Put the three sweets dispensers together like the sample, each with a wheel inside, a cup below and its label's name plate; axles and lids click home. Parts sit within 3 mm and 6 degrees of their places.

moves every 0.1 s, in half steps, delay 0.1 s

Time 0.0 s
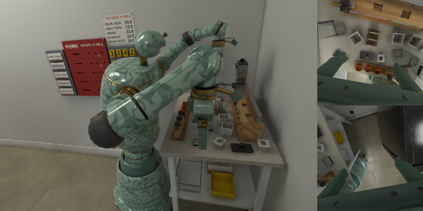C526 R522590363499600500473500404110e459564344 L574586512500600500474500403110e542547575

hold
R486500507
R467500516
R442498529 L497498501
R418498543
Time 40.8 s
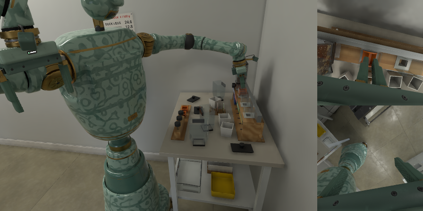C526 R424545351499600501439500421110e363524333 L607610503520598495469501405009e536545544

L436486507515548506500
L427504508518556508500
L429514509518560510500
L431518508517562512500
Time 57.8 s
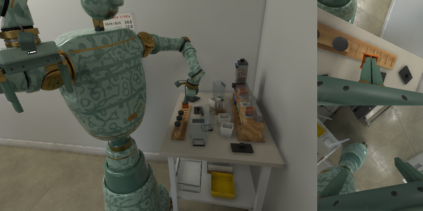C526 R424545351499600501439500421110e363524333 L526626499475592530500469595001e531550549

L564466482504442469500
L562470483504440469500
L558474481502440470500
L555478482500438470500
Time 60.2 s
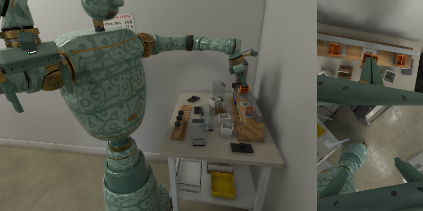C526 R424545351499600501439500421110e363524333 L602602475536593491474500403001e539549538

hold
L500502500
hold
hold
L500502500
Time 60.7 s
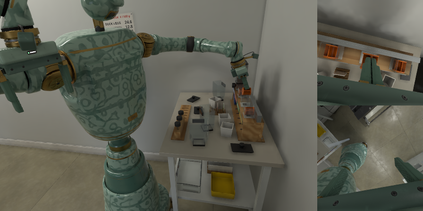C526 R424545351499600501439500421110e363524333 L603604475536593490476499403001e539550538

L500506500
L500508500
L500510500
L500510500
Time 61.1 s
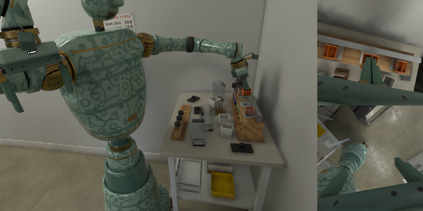C526 R424545351499600501439500421110e363524333 L603605475536593490475499403001e539551538

L499510502
L497510501
L498510499
L500510500
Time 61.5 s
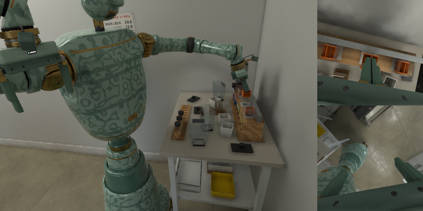C526 R424545351499600501439500421110e363524333 L603608475536593490475499403001e539551538

L500510500
L500512500
L500512500
L499510502
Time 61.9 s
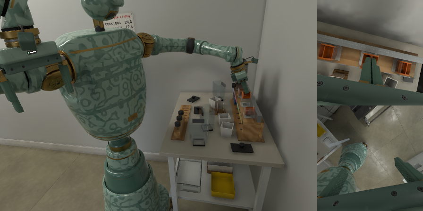C526 R424545351499600501439500421110e363524333 L603610475536593490475499403001e539552537

L499510502
L499510502
L498510499
L500510500
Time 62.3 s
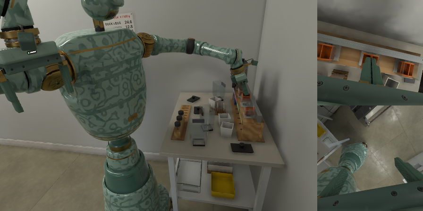C526 R424545351499600501439500421110e363524333 L603613475536593490475499403001e539553537

L500510500
L499512502
L499512502
L500510500
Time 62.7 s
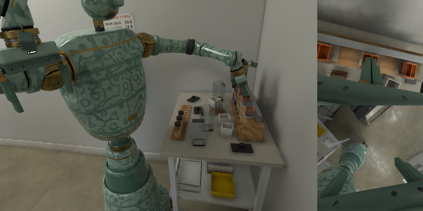C526 R424545351499600501439500421110e363524333 L603615475536593490475499403001e539554537

L498510499
L498510499
hold
L500502500
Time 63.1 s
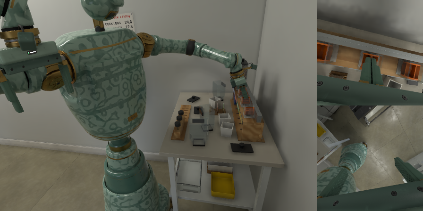C526 R424545351499600501439500421110e363524333 L603617475536593490475499403001e539554537

hold
hold
L500498500500500500510
L500498500500500500509
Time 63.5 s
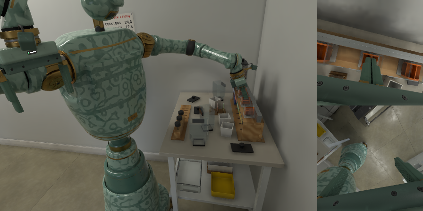C526 R424545351499600501439500421110e363524333 L603618475536593490475499403011e539555536

hold
L498486499
L497466501
L483452499499498502500
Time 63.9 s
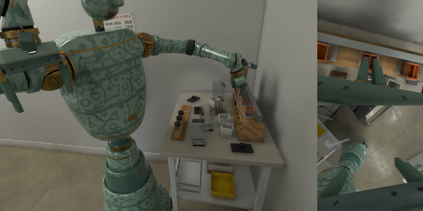C526 R424545351499600501439500421110e363524333 L603614475536593490475499403010e539553537

L462448497500496504500
L434464491501490507500
L408484487502486512500
L393500485502482516500
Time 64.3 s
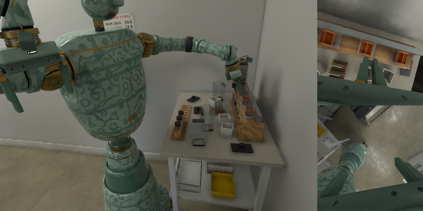C526 R424545351499600501439500421110e363524333 L589607473532594493482498402010e537550541

L391510486502480516500
L391516486502478516500
L391520486502480516500
L395526486504482517500
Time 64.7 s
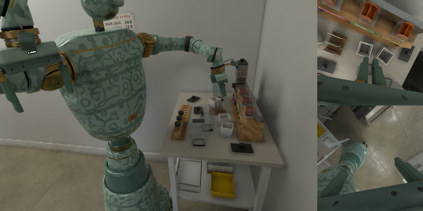C526 R424545351499600501439500421110e363524333 L566609470523597498497498400010e537550541

L402534486503484514500
L426540490502488510500
L457538493
L481526498
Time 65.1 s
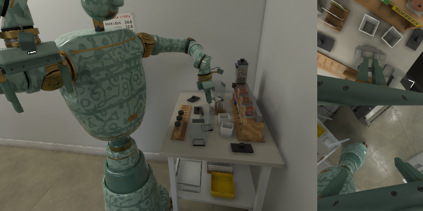C526 R424545351499600501439500421110e363524333 L550617468516599501506500400010e538554539

L494510499
hold
hold
L500500500500500500540
L500500500500500500540
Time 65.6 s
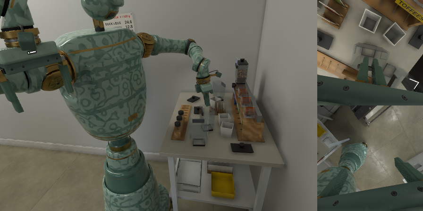C526 R424545351499600501439500421110e363524333 L550618468516599501506500400010e538554539

L500500500500500500540
L500498500500500500540
L499498502500500500540
L497500501500500500518
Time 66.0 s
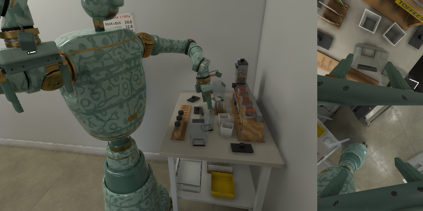C526 R424545351499600501439500421110e363524333 L550618468516599501506500400101e538554539

L498500499
hold
hold
L500508500
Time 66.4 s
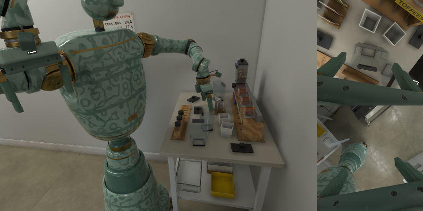C526 R424545351499600501439500421110e363524333 L550619468516599501506500400108e538554538

L498522499
L497532501
L499534502
L500530500
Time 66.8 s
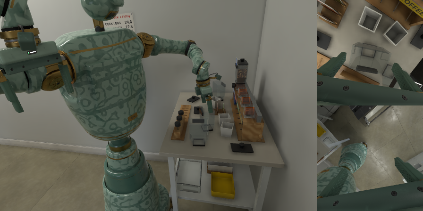C526 R424545351499600501439500421110e363524333 L549624468515599501506500400108e538557538

L500524500501500498500
L500516500
hold
L499500502
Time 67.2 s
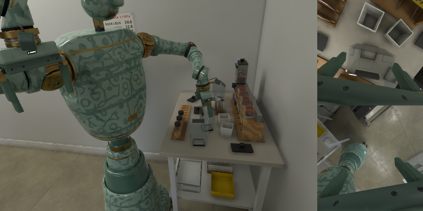C526 R424545351499600501439500421110e363524333 L549628467516599502506501400108e538559537

hold
L500500500500500500479
L500500500
hold
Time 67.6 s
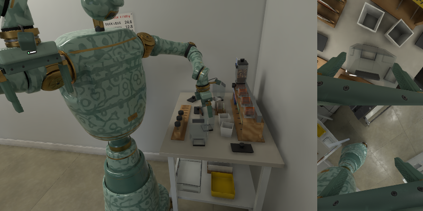C526 R424545351499600501439500421110e363524333 L549629468516599502506501400091e538559537

hold
hold
L499482502
L500458500
L507426494500502500500
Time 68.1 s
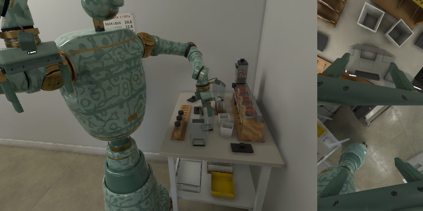C526 R424545351499600501439500421110e363524333 L549626468516599502506501400092e538557538

L517400490500504500500
L538396482500510500500
L560404471500516500500
L576414465500518500500
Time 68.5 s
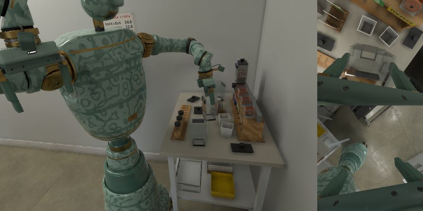C526 R424545351499600501439500421110e363524333 L555606465516599501500501400092e541551535

L582420461500520500500
L585424460498520499500
L586428461498520499500
L595436460499518497500
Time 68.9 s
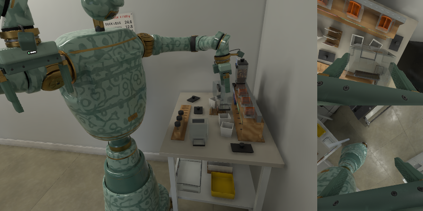C526 R424545351499600501439500421110e363524333 L574589456515599498486500401092e546547524

L601450458499516497500
L587480465499510497500
L560514478499506497500
L530524491
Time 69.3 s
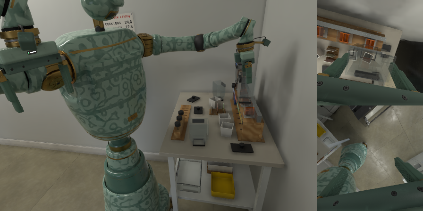C526 R424545351499600501439500421110e363524333 L593582448515599496476500403092e550547510

L512512498
hold
hold
hold
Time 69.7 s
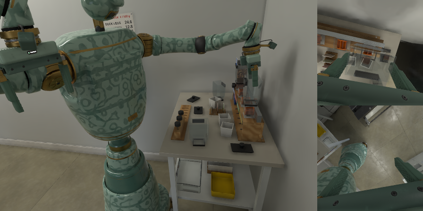C526 R424545351499600501439500421110e363524333 L596584447516599496475500403092e550548509

hold
L499508502
L501516503
L501516503
